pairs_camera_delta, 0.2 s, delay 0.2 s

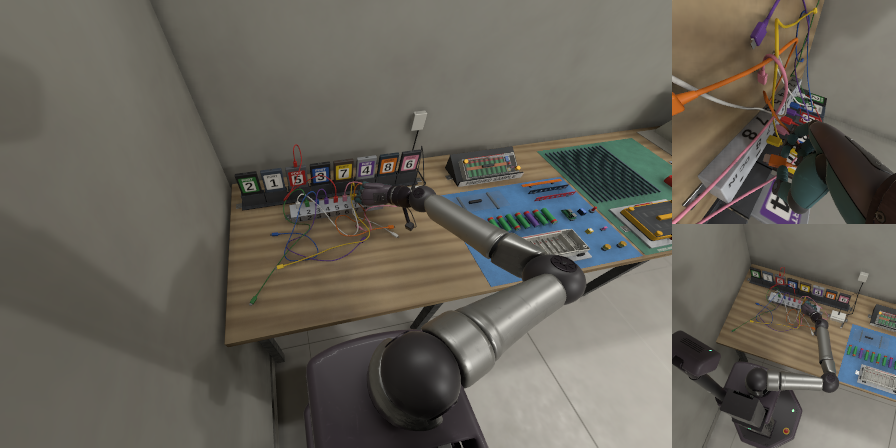R 103 -118 954, -19 -42 89, -97 24 -9, 4, tips 18 33 106, 21 59 109, 7 45 62, -10 43 55, -22 42 50. Base. Camera 760, 0 -61 -79

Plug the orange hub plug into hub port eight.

position x=-7 y=-6 z=+15 rotation rx=+0.5 ry=-0.3 rz=+0.3 grip=-4 thumb thumb_x=+1 thumb_y=+11 thumb_z=-6 index index_x=-1 index_y=-12 index_z=-7 middle middle_x=+0 middle_y=+0 middle_z=+0 ring ring_x=+0 ring_y=+0 ring_z=+0 little little_x=+1 little_y=-1 little_z=+1 | base forward=+0 left=+0 turn_left=+0.0
